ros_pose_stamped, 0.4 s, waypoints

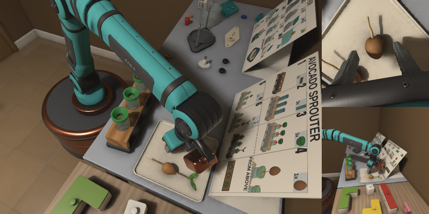R 716 -335 902, -17 12 -98, 61 79 -1, 61. Camera 762 -615 1474, -20 56 -80, 94 35 1
pose: {position: {x: 0.7162, y: -0.3345, z: 0.9020}, orientation: {x: -0.319, y: -0.942, z: -0.031, w: 0.102}}
gripper: {position: 0.0609}

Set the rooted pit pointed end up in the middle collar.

pose: {position: {x: 0.7163, y: -0.3353, z: 0.8819}, orientation: {x: -0.322, y: -0.941, z: -0.035, w: 0.101}}
